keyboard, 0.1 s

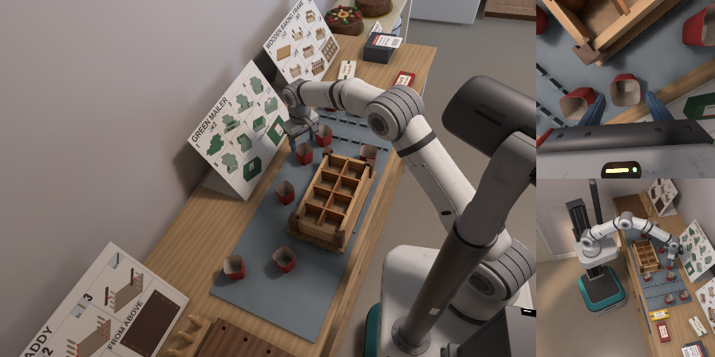R -21 936 858, 0 100 0, -85 0 -53, 69. Base. Camera 1033, -12 79 61, 99 15 0

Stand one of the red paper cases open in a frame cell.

-
